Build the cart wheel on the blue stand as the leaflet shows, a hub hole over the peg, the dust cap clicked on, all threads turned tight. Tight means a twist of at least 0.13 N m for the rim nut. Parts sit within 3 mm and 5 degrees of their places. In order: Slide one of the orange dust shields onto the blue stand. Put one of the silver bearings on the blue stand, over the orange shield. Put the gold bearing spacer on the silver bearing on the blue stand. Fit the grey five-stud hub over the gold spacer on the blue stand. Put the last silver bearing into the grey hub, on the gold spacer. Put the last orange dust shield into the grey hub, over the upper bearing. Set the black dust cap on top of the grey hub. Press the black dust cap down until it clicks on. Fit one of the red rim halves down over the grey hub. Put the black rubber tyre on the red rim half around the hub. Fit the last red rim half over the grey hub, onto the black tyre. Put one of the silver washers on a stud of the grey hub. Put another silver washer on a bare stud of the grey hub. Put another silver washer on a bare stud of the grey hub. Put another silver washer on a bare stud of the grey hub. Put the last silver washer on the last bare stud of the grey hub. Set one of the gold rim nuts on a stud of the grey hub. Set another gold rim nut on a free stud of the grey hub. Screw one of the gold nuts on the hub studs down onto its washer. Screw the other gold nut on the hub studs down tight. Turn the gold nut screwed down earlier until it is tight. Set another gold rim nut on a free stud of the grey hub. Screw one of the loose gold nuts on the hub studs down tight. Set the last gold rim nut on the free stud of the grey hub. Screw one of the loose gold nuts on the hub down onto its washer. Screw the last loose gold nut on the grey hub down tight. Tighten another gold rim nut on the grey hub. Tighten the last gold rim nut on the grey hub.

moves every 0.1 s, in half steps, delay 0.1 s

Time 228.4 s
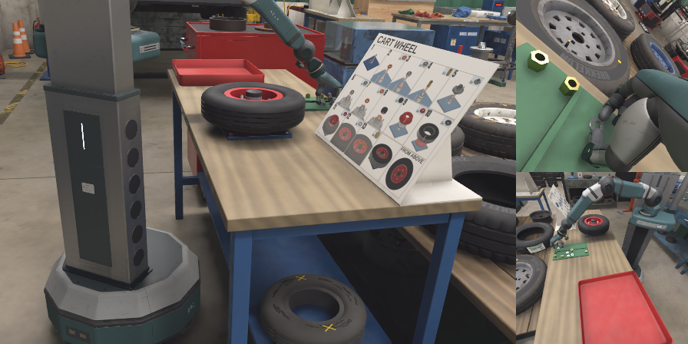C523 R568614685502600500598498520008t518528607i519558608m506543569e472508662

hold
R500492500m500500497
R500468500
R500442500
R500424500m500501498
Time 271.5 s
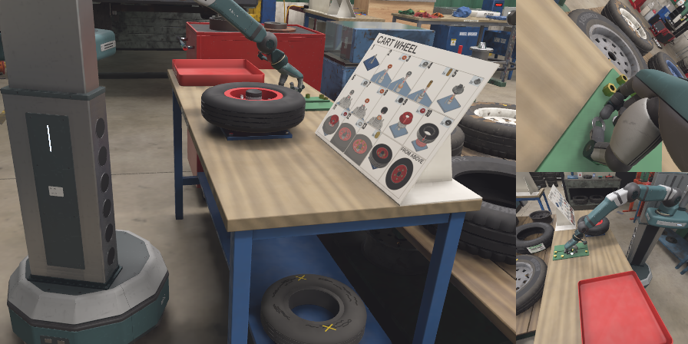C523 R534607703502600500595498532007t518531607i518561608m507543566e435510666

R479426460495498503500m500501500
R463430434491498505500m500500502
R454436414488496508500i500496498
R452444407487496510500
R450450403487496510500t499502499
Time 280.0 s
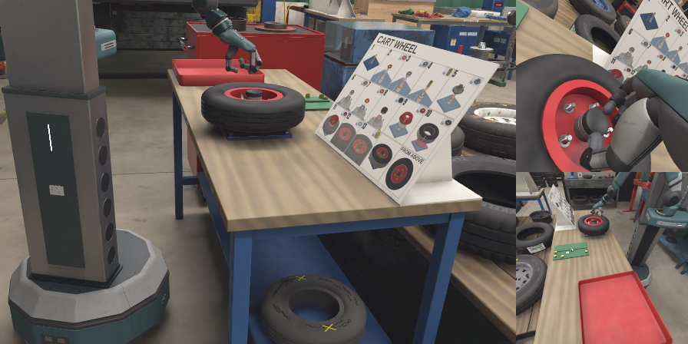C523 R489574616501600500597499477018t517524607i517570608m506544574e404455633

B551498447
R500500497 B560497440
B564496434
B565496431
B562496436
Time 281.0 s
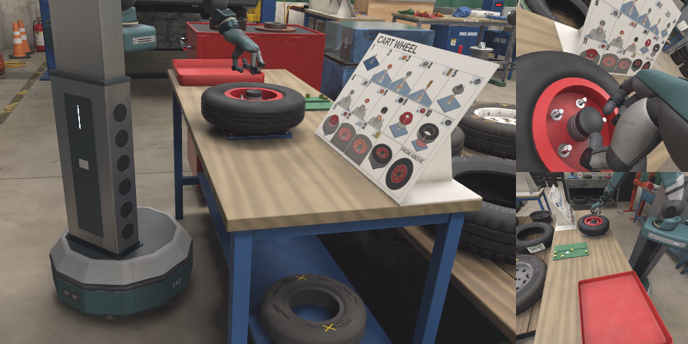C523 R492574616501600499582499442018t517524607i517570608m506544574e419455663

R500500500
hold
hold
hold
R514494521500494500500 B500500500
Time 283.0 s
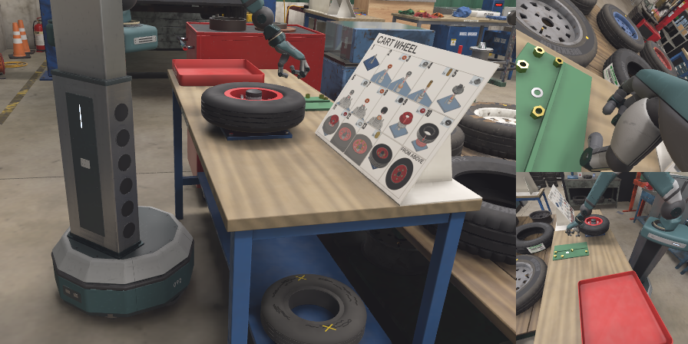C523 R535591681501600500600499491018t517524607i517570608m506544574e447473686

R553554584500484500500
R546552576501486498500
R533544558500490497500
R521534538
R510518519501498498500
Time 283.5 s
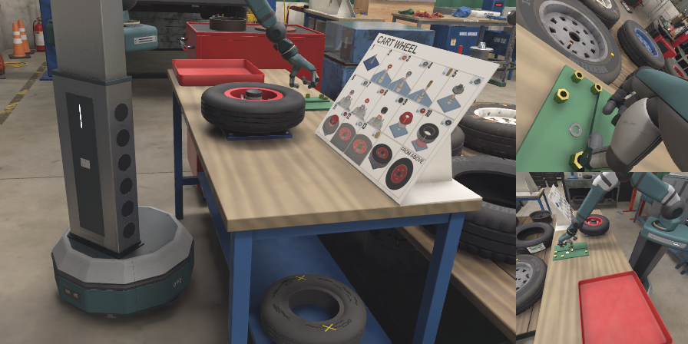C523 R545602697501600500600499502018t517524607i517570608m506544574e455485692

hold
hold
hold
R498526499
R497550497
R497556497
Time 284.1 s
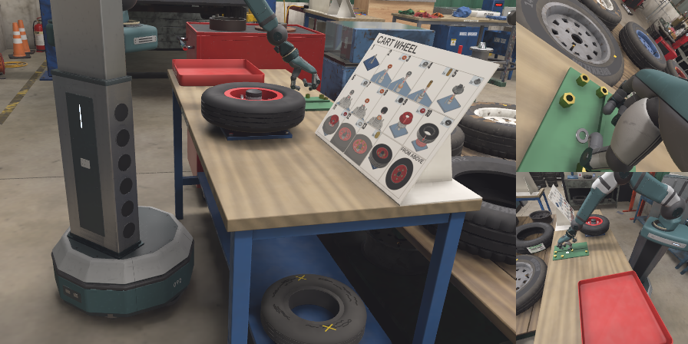C523 R546605699502600500600498502018t517524607i517570608m506544574e456489693

R498540499
R498522499
hold
hold
Rt500505500i500495500
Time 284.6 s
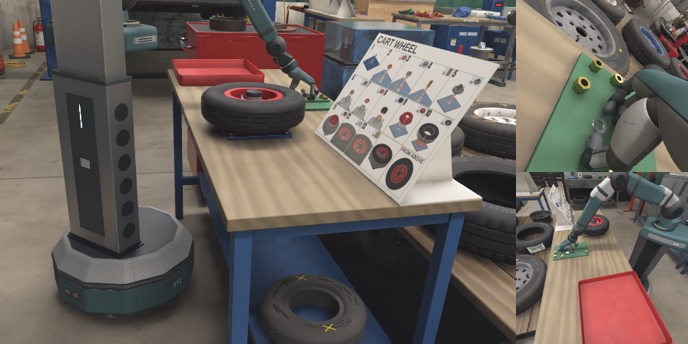C523 R545614698502600500600498502018t517524606i517570608m506544574e459495693

hold
hold
Ri500495500
Ri500495500
Rt501502500i501495500
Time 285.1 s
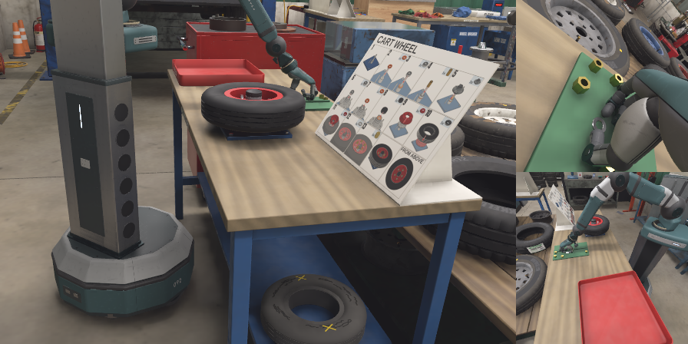C523 R545614698502600500600498502010t517528606i518563608m506544574e459495693

Rt501503500i501495500
Rt500504500i500495500
Rt500502500i500498500
Rt500501499
Rt500503498i500497498m500500497
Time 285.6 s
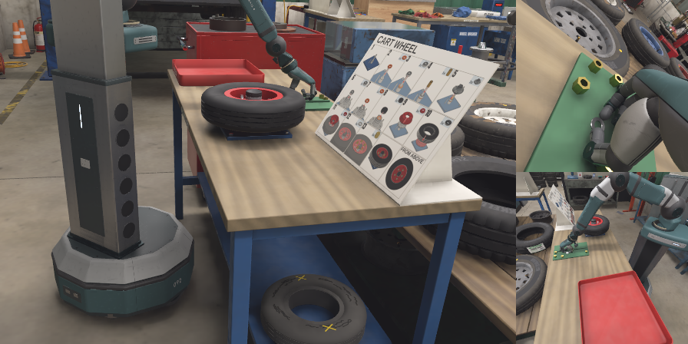C523 R545614698502600500600498502007t518530607i518560608m507544574e459495693

Ri501497498
Rt500504498i501495498m500500497
Rm500500497
hold
R500500500m500500497
R500482500
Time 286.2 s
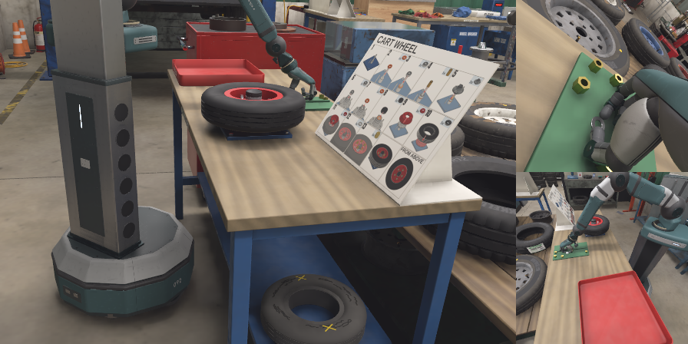C523 R545614698502600500600498502006t518531607i518561608m507544569e459494693

R498458499m500500497
R496430492500502500500
R490416481500504503500
R476414457499508504500m500501498
R461420434501512506500
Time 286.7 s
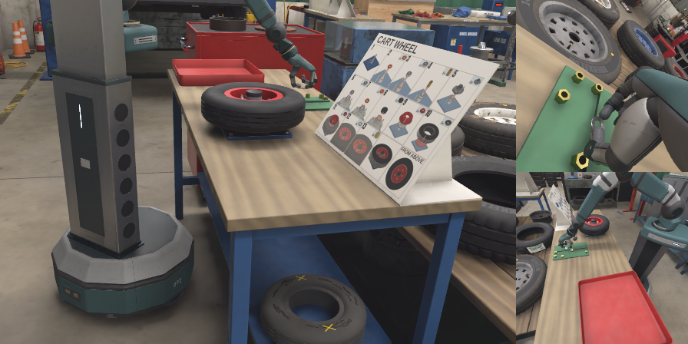C523 R543598694501600500600499499006t518531607i518561608m507544565e453481691

R450430418499514507500
R447440410501516508500
R445450403501518508500
R443456399501520508500
R441462395501520508500
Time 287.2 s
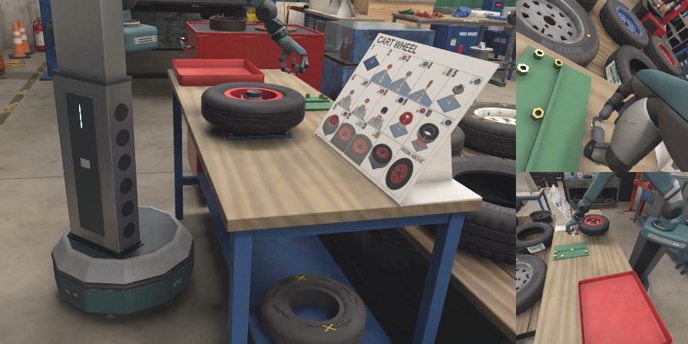C523 R529582672495600501599505484007t518531607i518561608m507545564e441466682

R441466395501520508500
R439472394501522508500
R439474394502522510500
R438478393502524510500
R438480393502524510500
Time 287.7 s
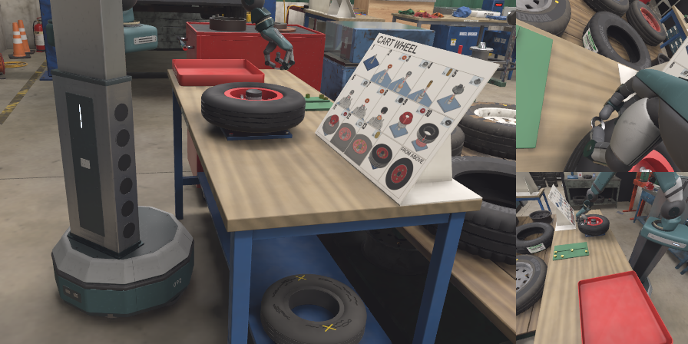C523 R513575647488599505593513465007t518531607i518561608m507545564e431459673

R436486391504524508500
R438488390502524507500
R436494389502524507500
R438498390504524508500
R438510393504524508500
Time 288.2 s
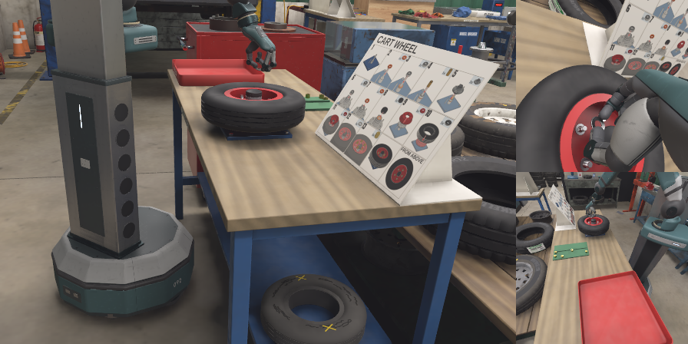C523 R497573620484598511582520447007t518531607i518561608m507545564e424458663

R442520401505522507500
R454532424502518504500
R469542449500512503500
R483548473
R493544489
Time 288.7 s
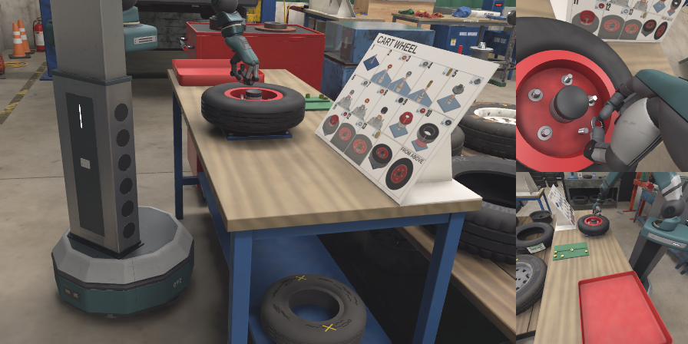C523 R488581604482597516573524437007t518531607i518561608m507545564e424463653

R497528497500500500500
hold
hold
hold
R498512499500496503500
R500524497502492507500
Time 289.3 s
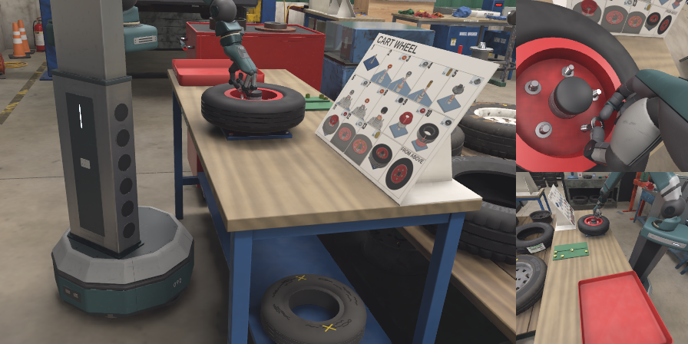C523 R487585603482597516574524437007t518531607i518561608m507545564e426465651

R500528497502492507500
R500524497
R497520500
R500516500
R500510500
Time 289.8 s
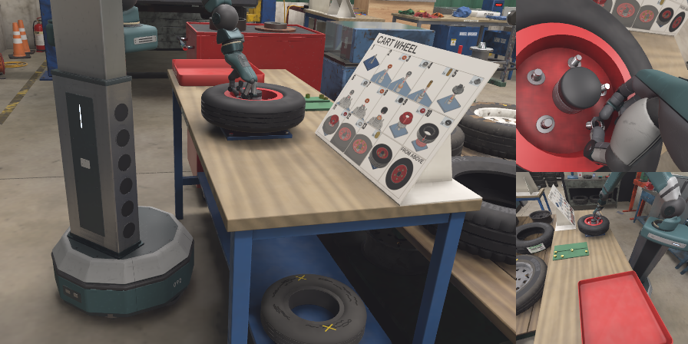C523 R487591603477596516575528440007t518531607i518561608m507545564e428469649

R500506500
R498502499
R497502497
hold
R498500499
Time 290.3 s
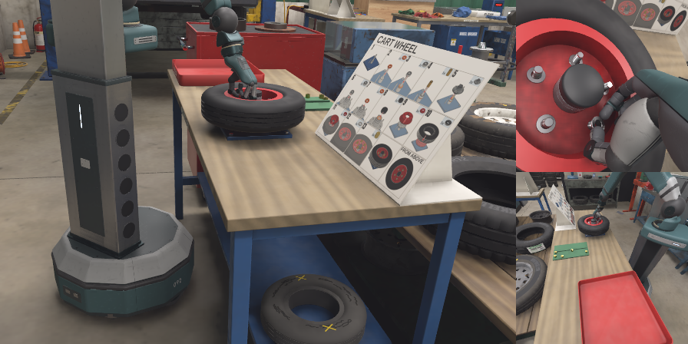C523 R487592603477596516575527440007t518531607i518561608m507545564e428470649

R498500499500500500500
Rt499502499i501494497
Ri501495498
Rt499501499i500498499
Rt500499500i500501500
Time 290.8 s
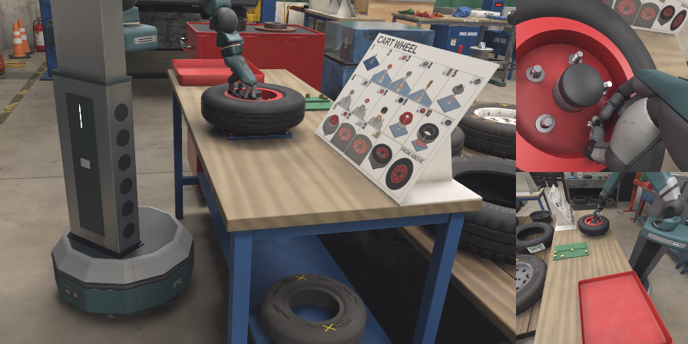C523 R486592602477596516575527440007t518531607i518561608m507545564e428470649

Rt500496500i499504500
Rt500494501i500506500
Rt499494501i499506500m500499504
Rt499495500m500500506
Ri500501499m500499504
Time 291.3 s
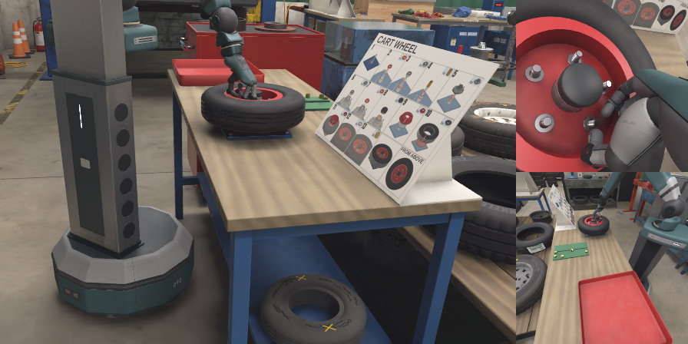C523 R486592602477596516575528440014t518526607i517567608m507544566e428470649

Rt498498499m500500503
Rm500500504
R500498500m500500505
R500482500m499500506
R500466500m499501506
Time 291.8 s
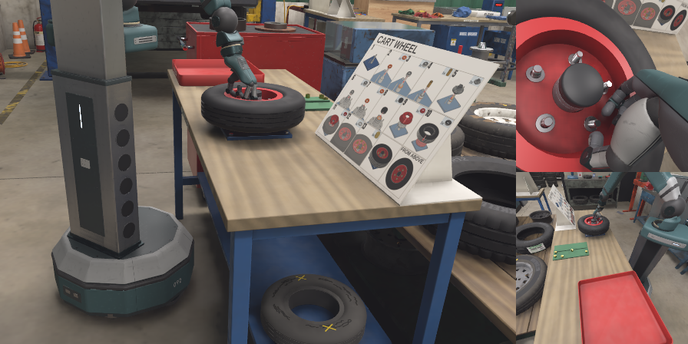C523 R486592603477596516575528440016t517524606i518567607m506543573e428469649

R500458500t500502500m500501505
R502464501m500501500
R502478501t501502500m500500498
hold
Rm500499498
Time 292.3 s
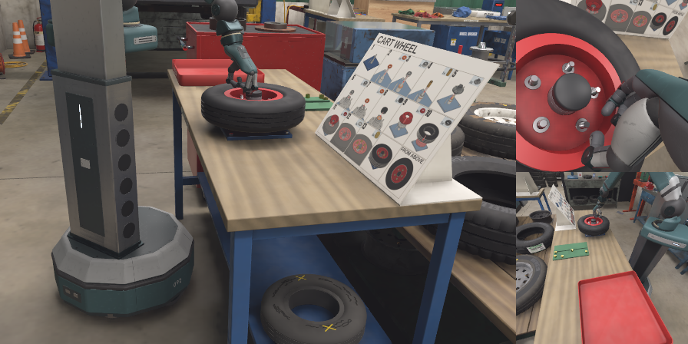C523 R486584602477596516575527440015t517526606i518567608m506544576e425465651

hold
R500496500
R500478500
R500458500
R500450500
R499458502
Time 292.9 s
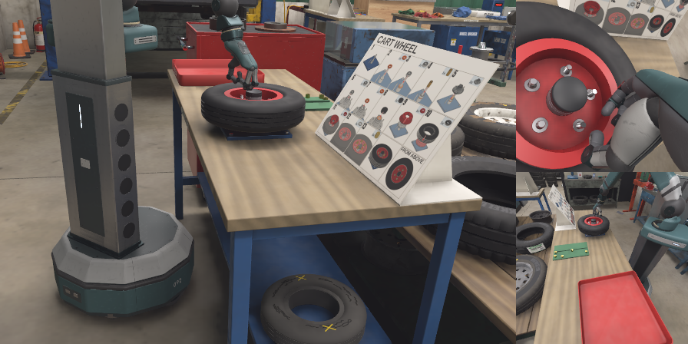C523 R486578602477596516575527440014t517526606i518567608m506543574e423462653

R500474500
hold
hold
hold
Rt500500502i499501503
Rt501495509i498509511
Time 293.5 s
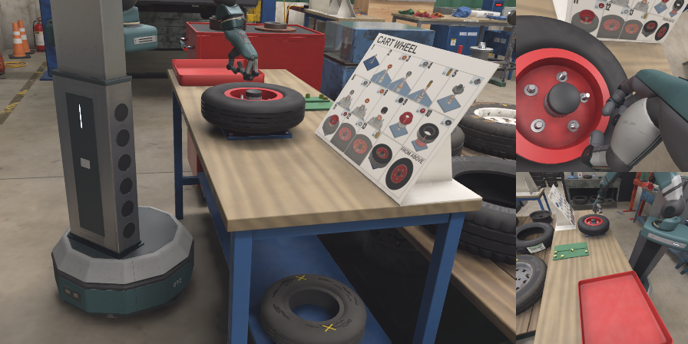C523 R486574603477596516575527440014t517526606i518567608m506543574e422461654

Rt502480517i497523517
Rt499468516i499531513
Rt499469509i500525506
Rt497480501
Rt498491498i500507499
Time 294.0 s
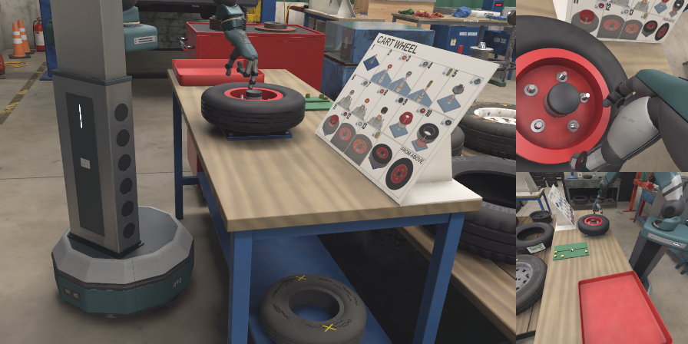C523 R486574603477596516575527440064t517494625i515601625m506543574e422461654

Rt498496499
hold
hold
R514494524498494499500t500513501i500489501
R529490550497488497500i500487501
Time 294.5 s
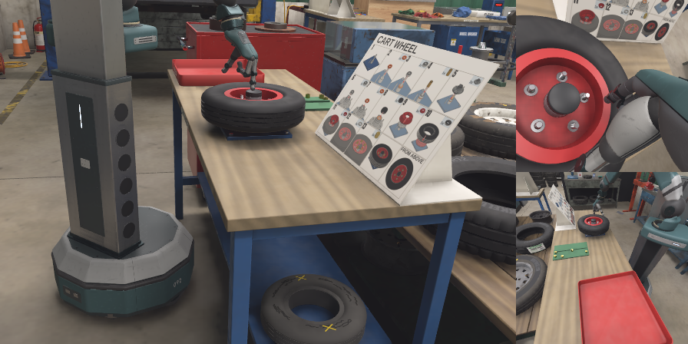C523 R486574603477596516575527440071t515488623i515604624m506543574e422461654

R545488578498484496500t500512501i500487501
R554490593497480495500t500511500i500490500
R559494602497478495500t500512500i500489500
R561500606498478493500t500512500i500490500
R561508606498478493500t500510500i500490500
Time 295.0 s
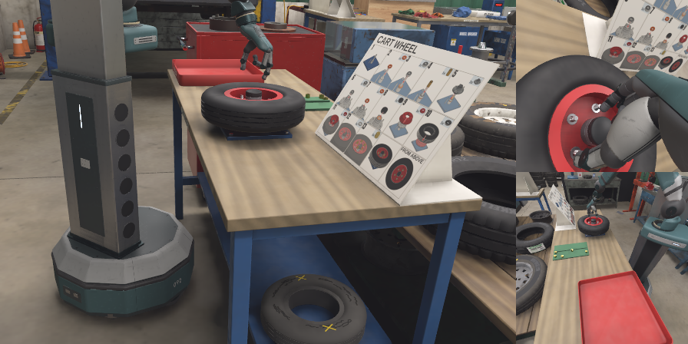C523 R501572626480598509586522455037t515510625i515582626m506543574e426458665

R561512606498478493500t500510500i500488500
R562516605498478493500t500509500i500490500
R561518606498478493500t500509500
R559520605499478492500t500502500i500494499
R557524604499480492500t501512497i502485496m500500498
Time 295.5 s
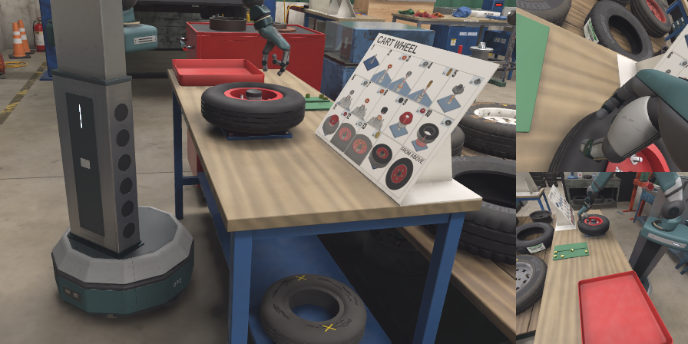C523 R516576652485599503595516472019t515523625i515569626m506543574e433461675

R557528604499480492500t500503499i500496499m500501500
R559530602499480492500t501509498i501493498m500500498
R559532602499480492500t500497501i499508502m500500501
R557534601501482493500m500500501
R556536600501482493500
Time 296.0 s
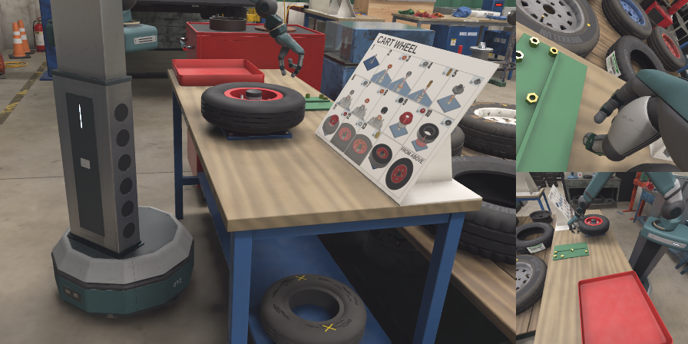C523 R531584676491600500599509489013t516527624i516566625m506543573e443469684

R556536600501484493500t499498501
R556538600502484491500
R554538598502484491500
R552538594502486491500
R547536588502488491500
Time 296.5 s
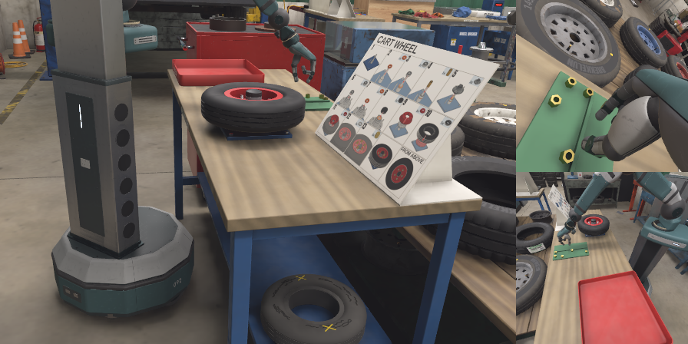C523 R546594701497600499600503504016t515525625i516568625m506543574e453481694

R537530569501490493500
R526520547501492496500
R514510524
hold
hold
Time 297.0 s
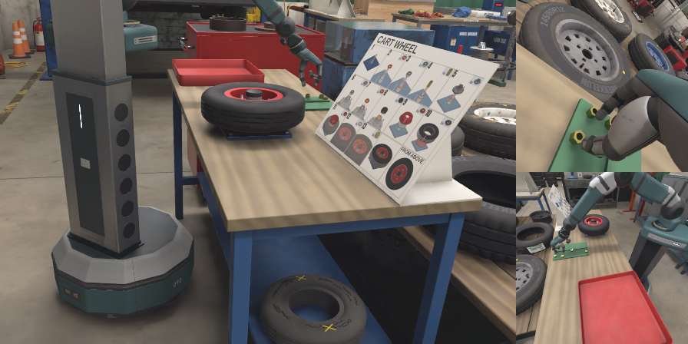C523 R552598711500600500600500509016t515525625i516568625m506543574e456489699

hold
hold
R498524499
R495548496
R495554496
R498542499
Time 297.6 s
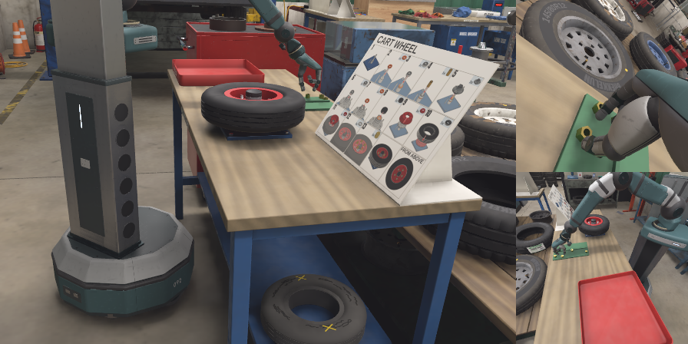C523 R551606711500600500600500509016t515525625i516568625m506543574e458493699

R497524500
hold
R500500500
hold
Rt500507500i499495500
hold
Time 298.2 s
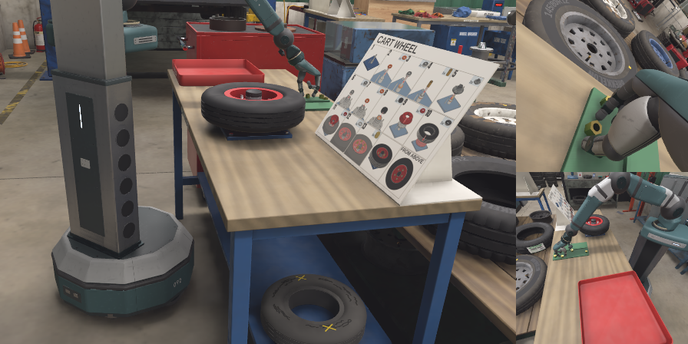C523 R551609711500600500600500509016t515525625i516568625m506543574e459495699

Ri500495500
Rt500506500i501494500
Rt500505500i501494500
Rt500501500i500498500
Rt501504498i501495498
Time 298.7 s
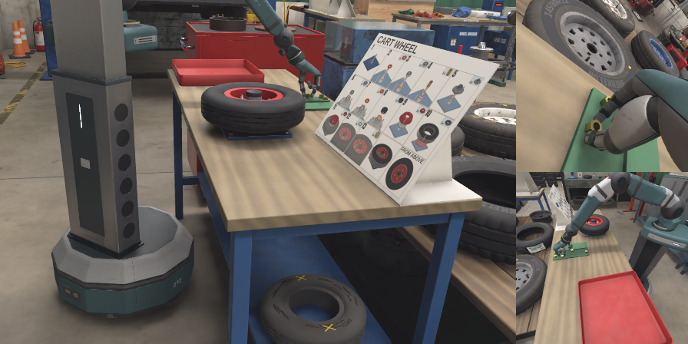C523 R551608711500600500600500509005t515532625i516562626m506543574e459495699

Rt501509497i501492497m500500497
Rt501512496i501490496
Rm500500497
Ri501490497m500500497
Rt502511497m500500497
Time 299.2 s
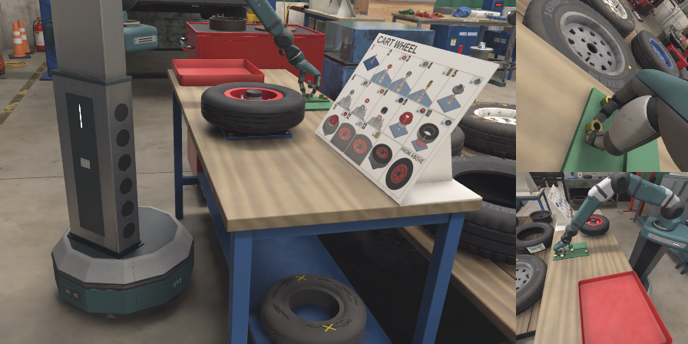C523 R551609711500600500600500509004t515534624i516561625m506544571e459495699

Rm500500497
R500496500
R500480500m500500497
R498462496
R488450480500504500500
